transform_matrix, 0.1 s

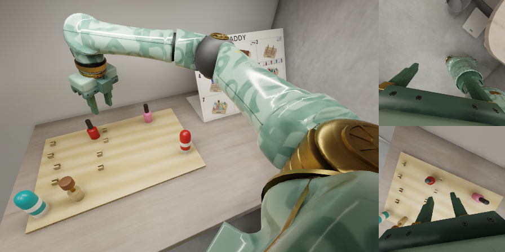R 645 -247 969, 22 3 -98, 15 -99 0, 41. L 363 317 996, 0 1 -100, -18 -98 -1, 110. Base. Head -52 42. Camera 159 -66 1286, 46 -58 -67, -78 -62 0
right matrix: 0.966 0.145 0.216 0.645 0.143 -0.989 0.027 -0.247 0.217 0.005 -0.976 0.969; gripper: 0.041
left matrix: 0.984 -0.179 0.002 0.363 -0.179 -0.984 0.009 0.317 0.000 -0.010 -1.000 0.996; gripper: 0.110
base: 0.000 0.000 0.000
head: -0.899 0.733

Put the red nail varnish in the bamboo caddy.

right matrix: 0.958 0.145 0.246 0.678 0.142 -0.989 0.029 -0.213 0.247 0.007 -0.969 0.968
left matrix: 0.984 -0.179 0.003 0.363 -0.179 -0.984 0.008 0.318 0.001 -0.008 -1.000 0.997
